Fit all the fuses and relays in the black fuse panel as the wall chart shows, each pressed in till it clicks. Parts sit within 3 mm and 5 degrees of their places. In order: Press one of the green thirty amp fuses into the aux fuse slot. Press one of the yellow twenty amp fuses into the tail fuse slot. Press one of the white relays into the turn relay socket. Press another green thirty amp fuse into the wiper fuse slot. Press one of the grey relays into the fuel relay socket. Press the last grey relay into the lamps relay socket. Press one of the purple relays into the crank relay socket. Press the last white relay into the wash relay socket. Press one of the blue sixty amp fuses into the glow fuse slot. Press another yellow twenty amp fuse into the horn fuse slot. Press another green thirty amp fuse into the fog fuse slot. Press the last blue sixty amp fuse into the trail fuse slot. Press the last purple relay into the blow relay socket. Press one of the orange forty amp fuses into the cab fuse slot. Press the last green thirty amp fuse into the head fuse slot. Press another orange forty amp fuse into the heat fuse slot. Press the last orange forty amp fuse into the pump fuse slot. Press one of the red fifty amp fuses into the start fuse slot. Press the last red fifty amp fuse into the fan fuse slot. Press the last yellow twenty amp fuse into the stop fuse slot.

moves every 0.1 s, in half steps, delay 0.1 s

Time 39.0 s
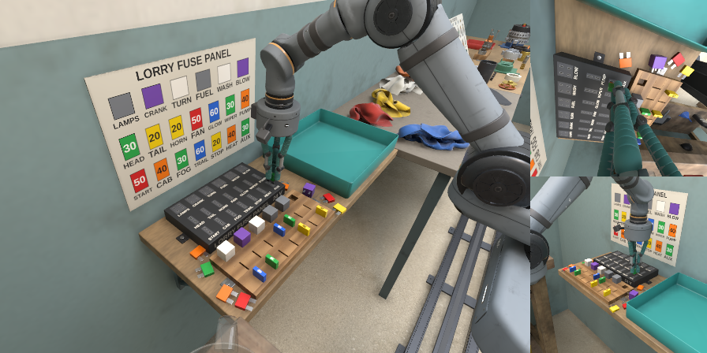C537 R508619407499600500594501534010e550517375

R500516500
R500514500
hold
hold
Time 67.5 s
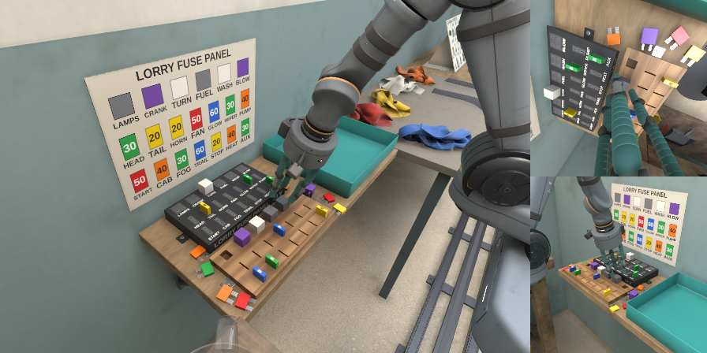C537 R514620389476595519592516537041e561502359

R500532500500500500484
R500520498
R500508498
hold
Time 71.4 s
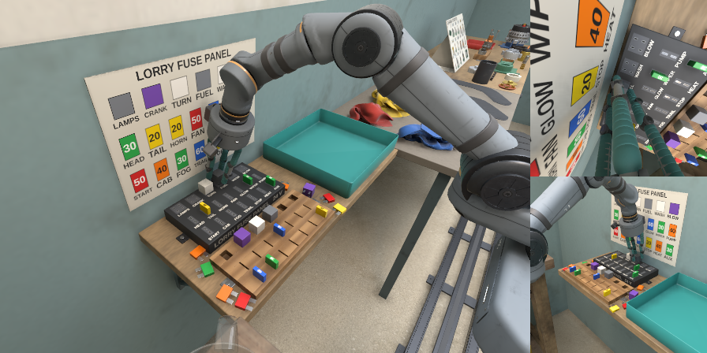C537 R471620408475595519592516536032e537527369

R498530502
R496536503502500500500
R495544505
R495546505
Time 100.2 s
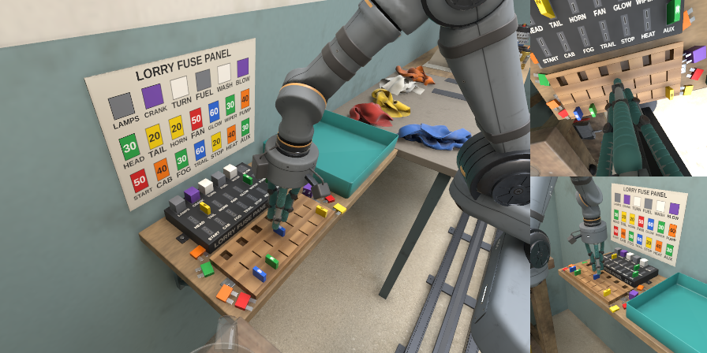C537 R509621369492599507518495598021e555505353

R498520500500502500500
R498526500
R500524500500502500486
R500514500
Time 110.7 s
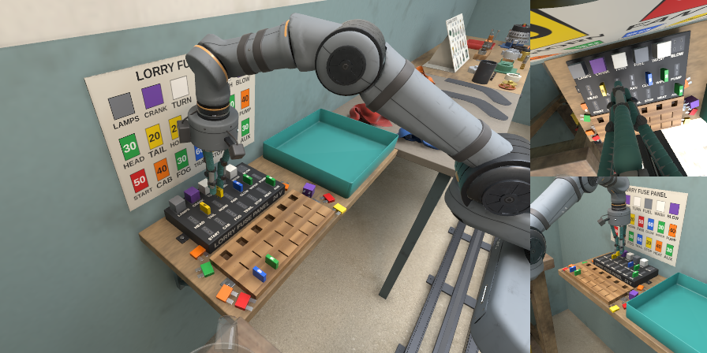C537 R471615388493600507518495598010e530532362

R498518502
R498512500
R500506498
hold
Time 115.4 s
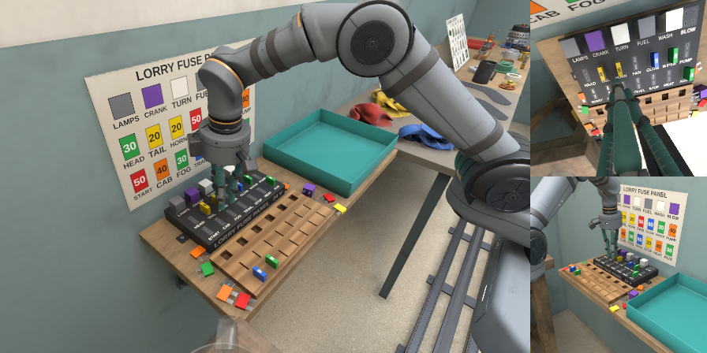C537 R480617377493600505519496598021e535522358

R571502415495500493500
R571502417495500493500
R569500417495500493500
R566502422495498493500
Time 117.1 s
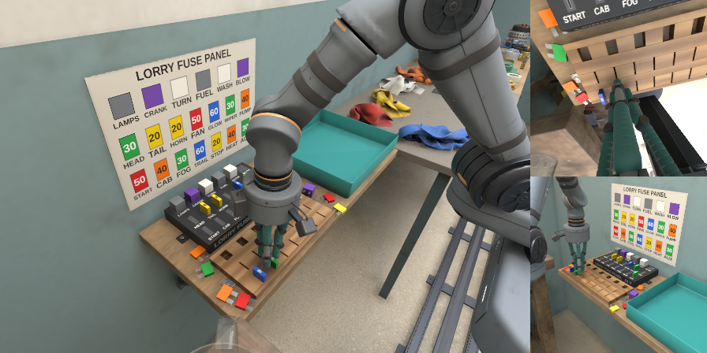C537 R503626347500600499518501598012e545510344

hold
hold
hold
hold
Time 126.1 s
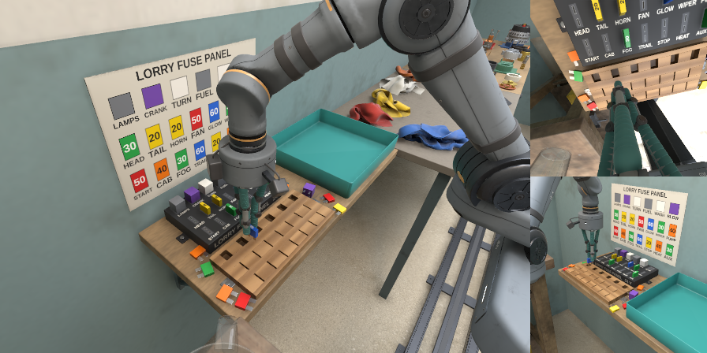C537 R492616361500600499517501598010e543512349

R473500607
R474500601
R480502575
R487504548
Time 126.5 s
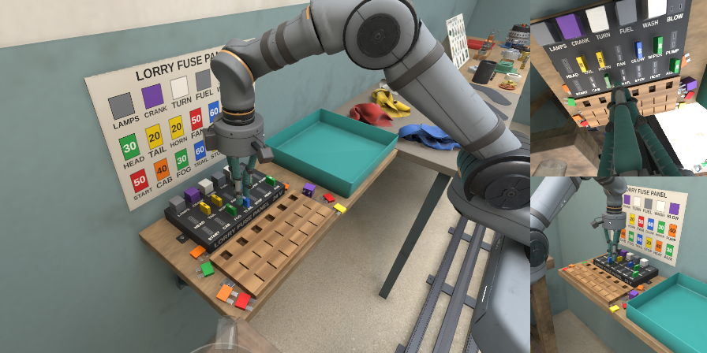C537 R487616385500600499518501598010e538523364

R493508523
R497512507
R498510500
R500506498
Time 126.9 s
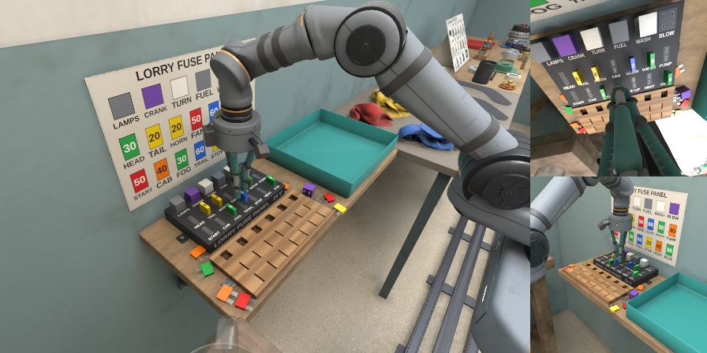C537 R486618388500600500518500598010e537525365

hold
hold
R500506500
R500514500
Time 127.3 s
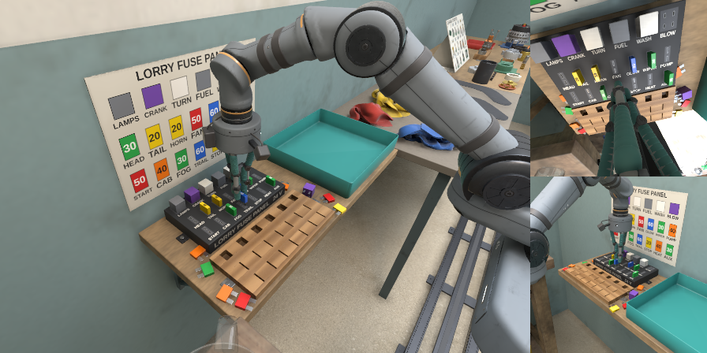C537 R486618388500600500518500598010e537525365

R500518500
R500516500
hold
hold
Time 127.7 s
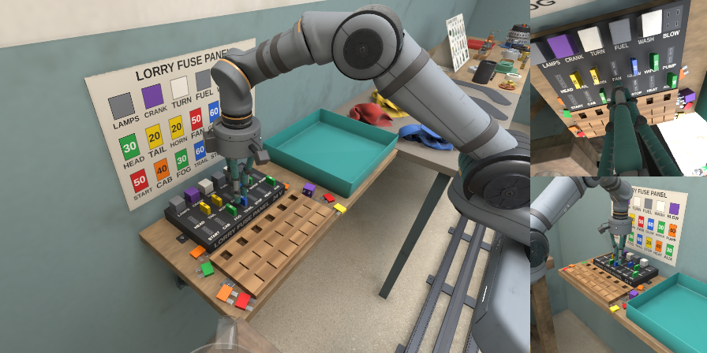C537 R486621388500600500517500598010e536526366

hold
R502514500
R502522500
R500526500
R500528500
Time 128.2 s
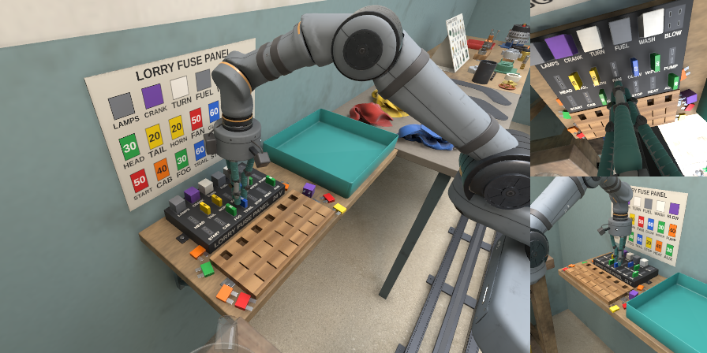C537 R486623388499600500518500598010e536527366

R500530500
hold
R500522500
R502512500
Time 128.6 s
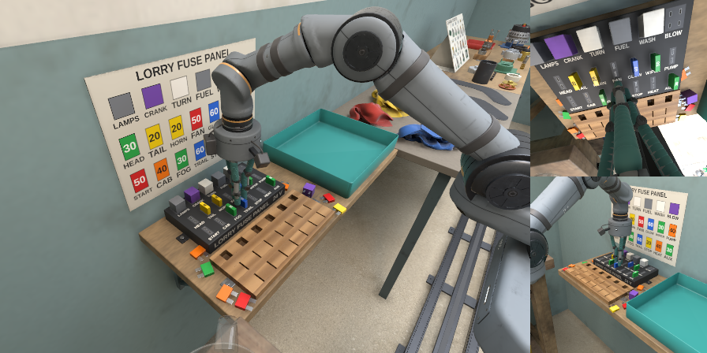C537 R486623388499600500518500598010e536527366

R502504500
R502496500
hold
R502494498
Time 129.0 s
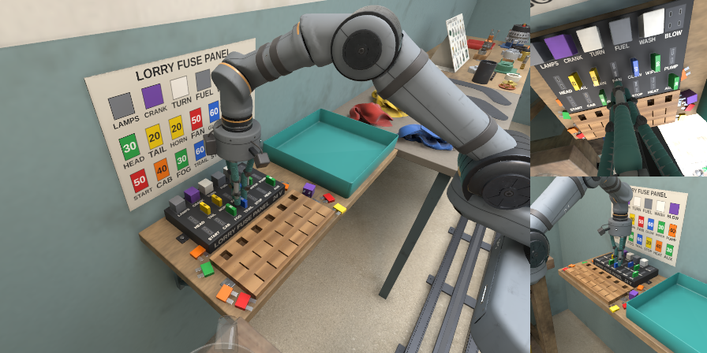C537 R486623388499600500517500598010e536527366

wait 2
R502496500498500500510
R502498500498500500507
hold
R500502500
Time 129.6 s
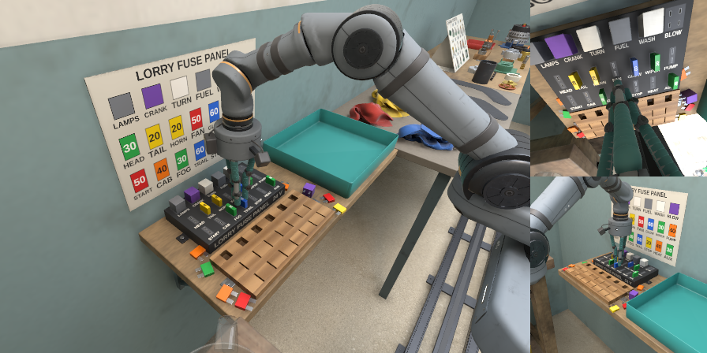C537 R486622388499600499518501598018e537526366

hold
hold
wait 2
R500486500
R502470500500500500522
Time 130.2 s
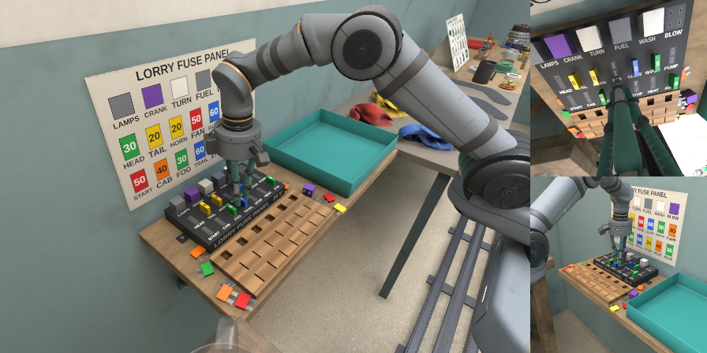C537 R486622388499600499518501598018e536527366

R511470507504496497500
R528482514507490495500
R554494527515478490500
R580500539522466485500
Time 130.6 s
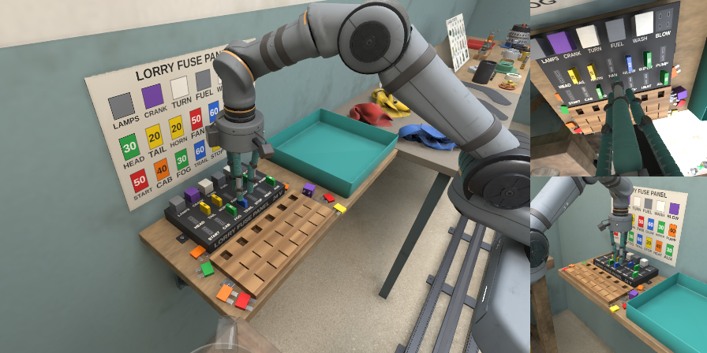C537 R490617390502600503512496599036e540521365

R593500545525458480500
R598500547525456476500
R598502547526456472500
R598502549526458470500
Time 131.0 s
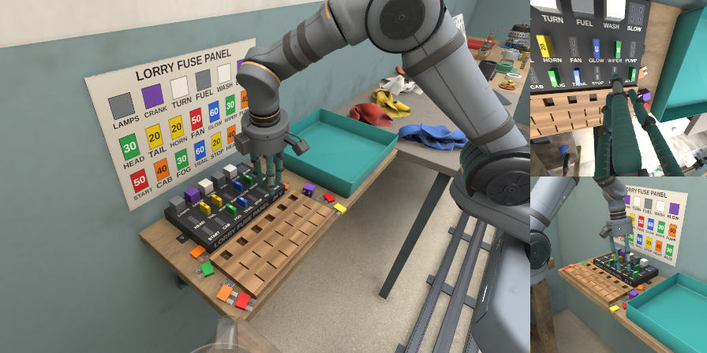C537 R510617399512596524480479596040e548514363

R598500547522460469500
R591502546520464469500
R570512535515474476500
R546520522510484484500
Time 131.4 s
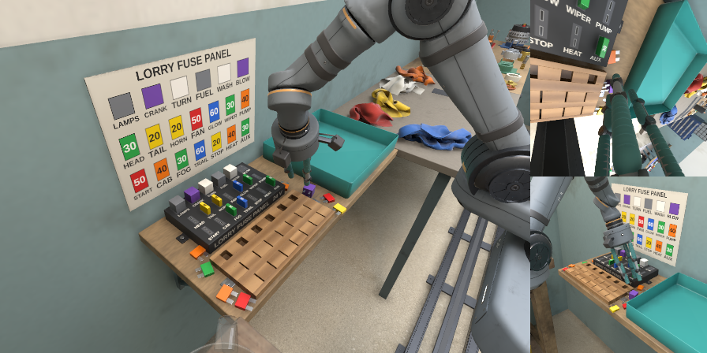C537 R528617408522588541451473583040e552511362

R522524511505494491500
R508522503
R500514500
hold
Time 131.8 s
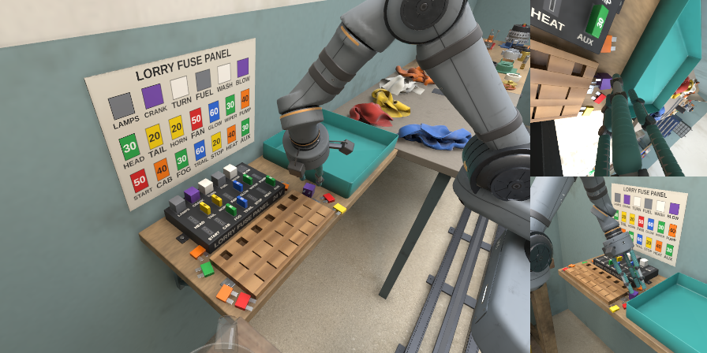C537 R535622411525585547444474578040e550513363

hold
hold
R500514500500498500500
R500526500500498498493
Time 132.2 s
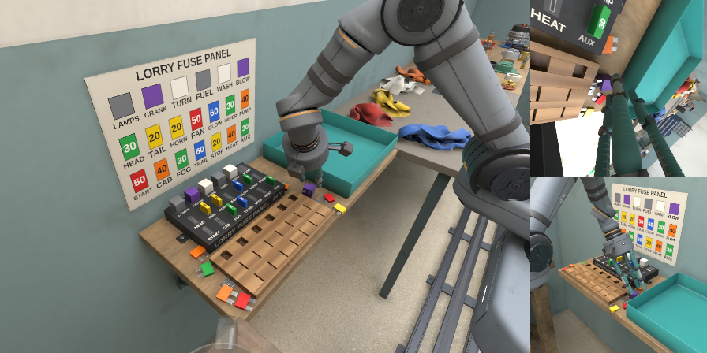C537 R534623411525585547444474578040e550513363

R500522500
R500510500
hold
R500500500500500502497
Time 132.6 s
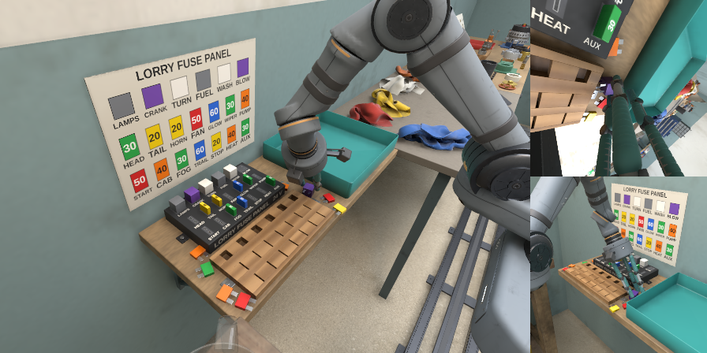C537 R535627411525585547443474578034e548516364

hold
R500500500500500500500
R500500500500500500496
R500500500500500500509
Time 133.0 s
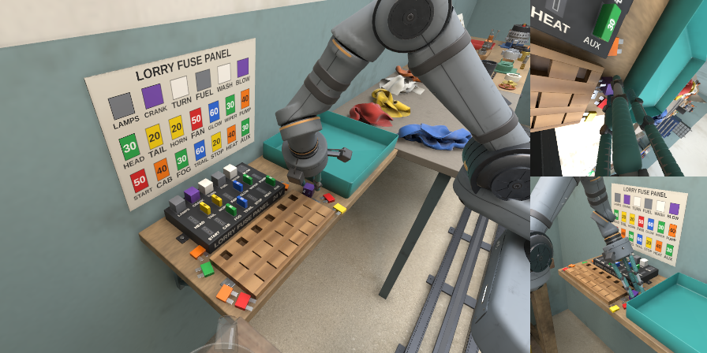C537 R535627411525585547443474578033e548516364

hold
hold
R500486500
R496472501502502498500
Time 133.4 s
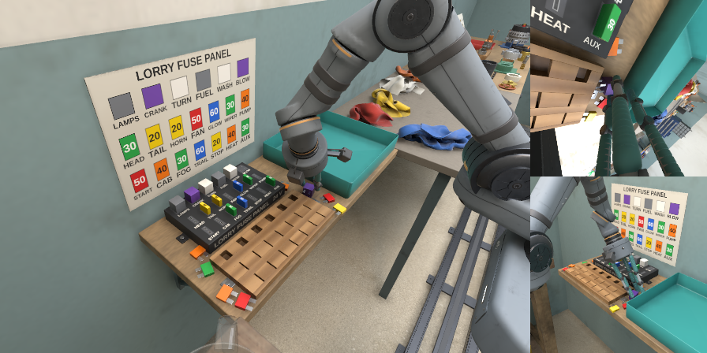C537 R535626411525585547443474578033e548516364

R484462504509506493500
R471464508516510488500
R453478513529516480500
R444494516539520474500
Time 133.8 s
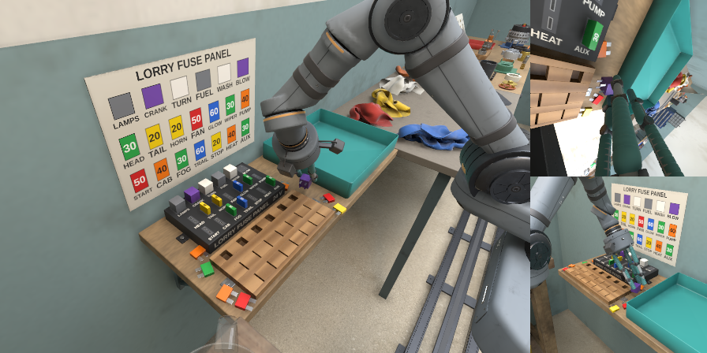C537 R530619412533579551446471579033e546516361

R439502515543518474500
R443504514539514476500
R461506510530510484500
R479508507519506491500
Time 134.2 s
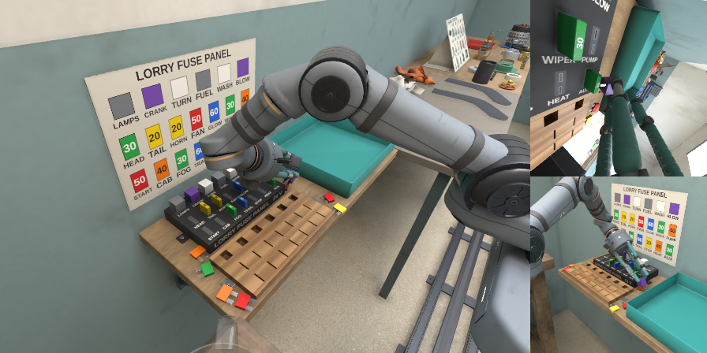C537 R518619415555553564450459577034e522543355

R491510505
R498512502
R498510500
hold
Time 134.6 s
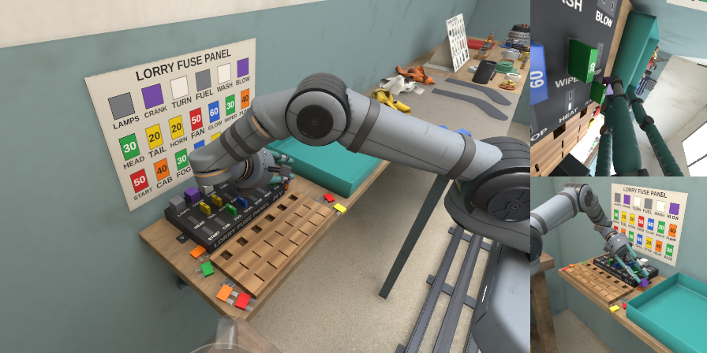C537 R517621416556550566450457575034e520548354

R500502500
hold
hold
hold
R497496494493500507500
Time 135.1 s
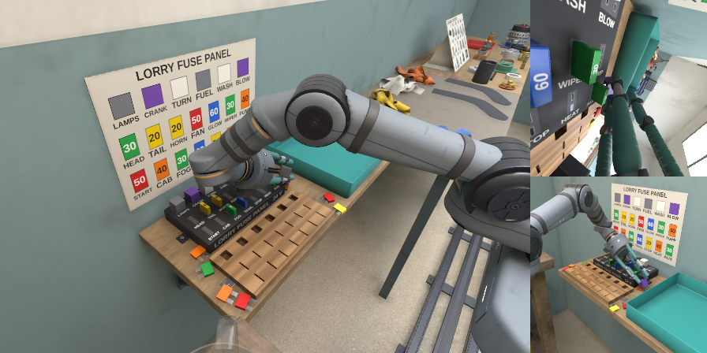C537 R517622416556550566450457575034e520548354

R495490491486500512500
R492486489477500519500
R488486488471500524507
R488490486469500525500
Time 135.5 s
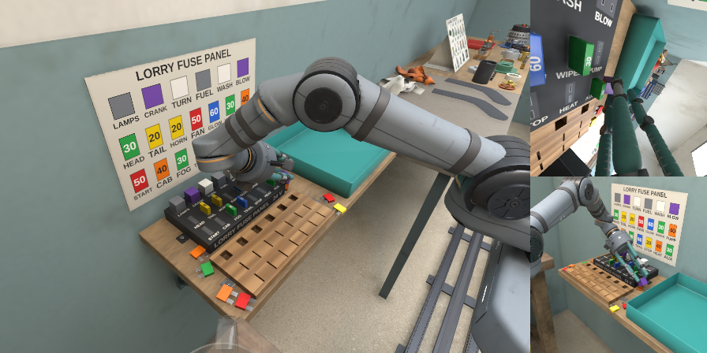C537 R515620414550564559454461580034e526537357

R488494486469500525500
R488496488475500522500
R493498491480500517490
hold
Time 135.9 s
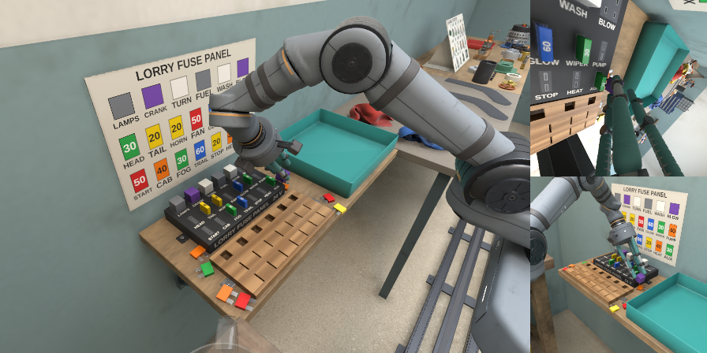C537 R513618412538580546459470586034e532529361

R500500498494500503500
hold
hold
R498488498
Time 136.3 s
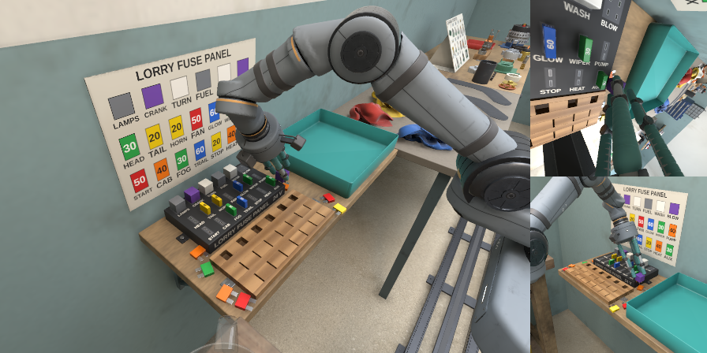C537 R513618412535584542461473588032e534526362

R499476496
R504478485502500500500
R514488472504500497500
R528496454505500493500
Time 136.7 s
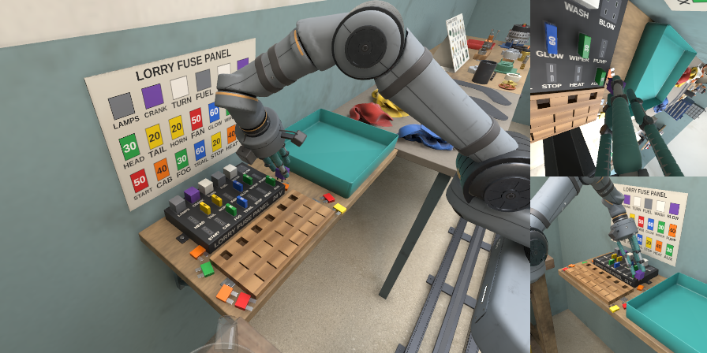C537 R513615410535584542461473588032e536524361

R534502439507502493500
R529512445505502495500
R519522465503500495500
R508524487
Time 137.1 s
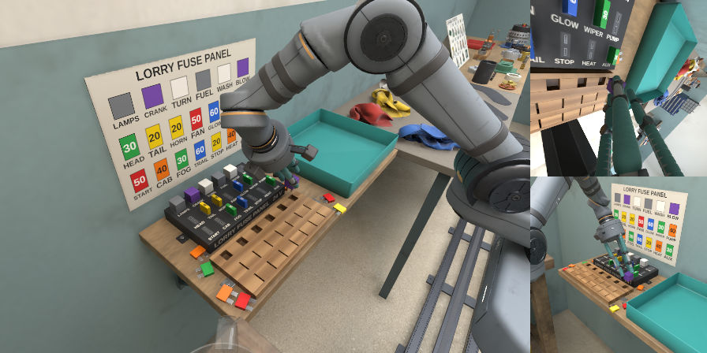C537 R519616398538580546460470586032e536520353

R501520496
R500510498
R500504500
hold
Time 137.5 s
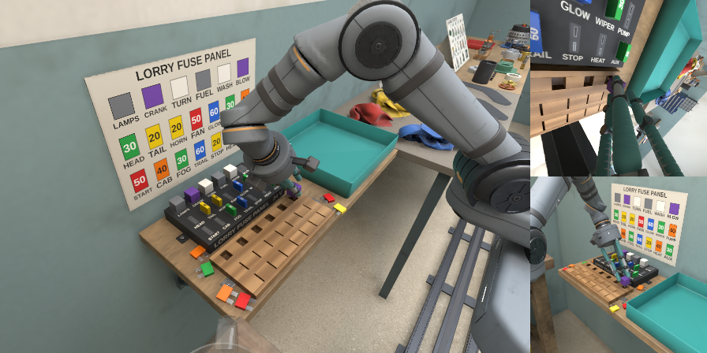C537 R520620397539580546459470586032e534522353

hold
hold
R502500500500502500500
R502502502500502498500
R500504502
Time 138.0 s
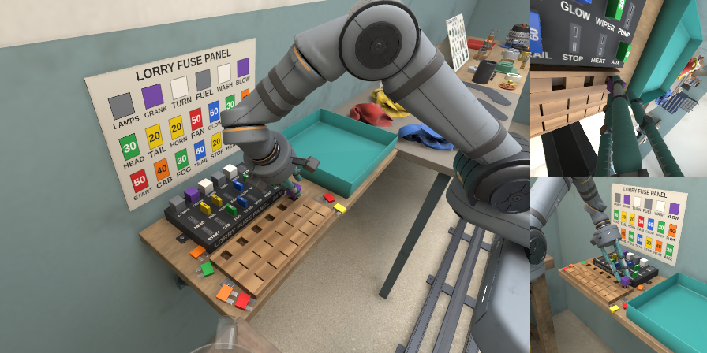C537 R520620397539580546460470587032e534522353

R500506500
R500508500
R500510500
hold
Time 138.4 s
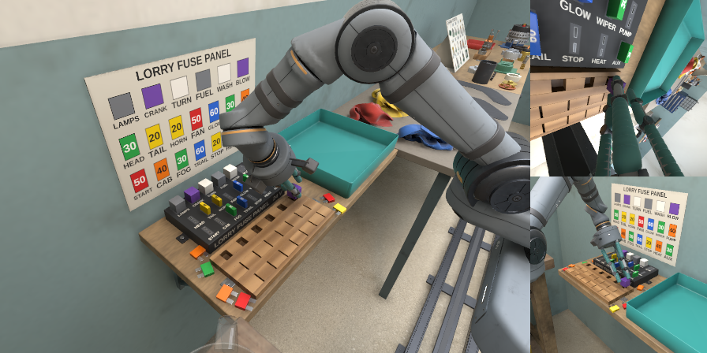C537 R520621397540580546460471587032e533524353

hold
hold
R500506500
R500512500500500500510
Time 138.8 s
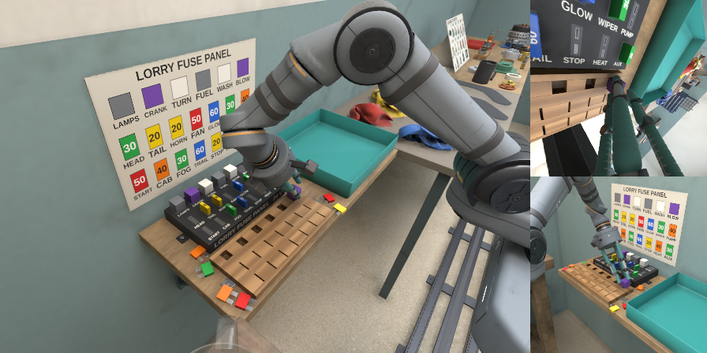C537 R520622397540580545460471587032e533524353

R500508500500500500509
hold
hold
hold
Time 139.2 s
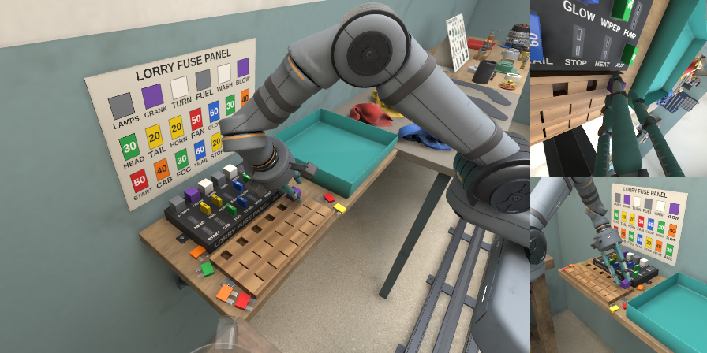C537 R520623397540580545460471587042e533524353

hold
R500486500
R500472500503502504500
R502474500504510512500
R502482500503520522500
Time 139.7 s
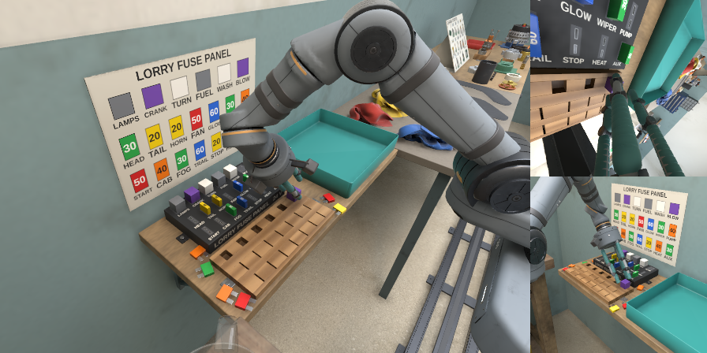C537 R520620397538580546462469587042e535521353

R500490502504530532500e541472516
R502496502506538540500
R504500501504542544500
R502500502500544544500
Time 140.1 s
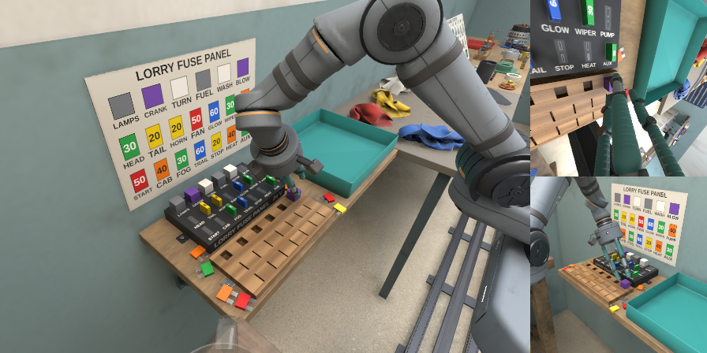C537 R521618398528587541492459591041e545514356

R500500502498546545500
R500500502498548543500
R502498502496548541500
R502498502492548542500
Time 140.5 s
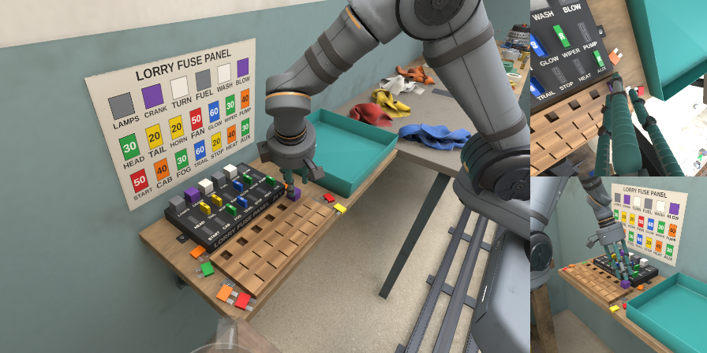C537 R521618398511593535537464586041e556509360

R502500502489548540500
R502500502487548538500
R502500502485548538500
R502500502485548536500
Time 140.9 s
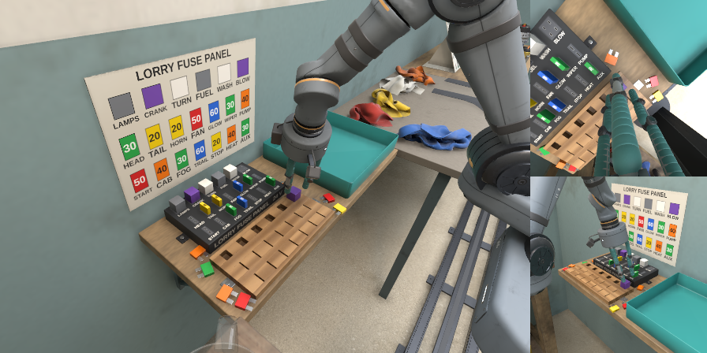C537 R521618398494596527573486567041e566504364

R502500502482546533500
R502500502484540529500
R502500502487528520500
R500500500492516511500
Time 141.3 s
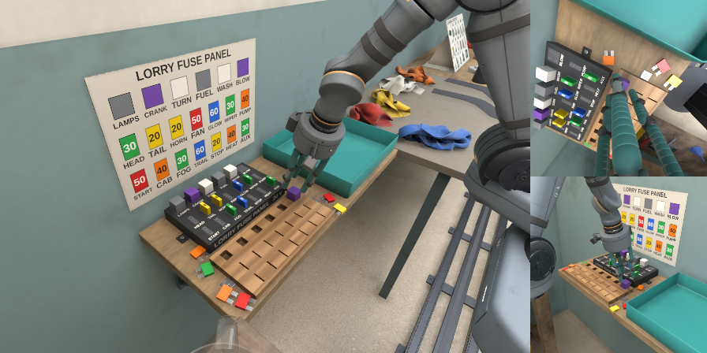C537 R522618399480596521590509543041e572503366

hold
hold
R500502498500500500500
hold
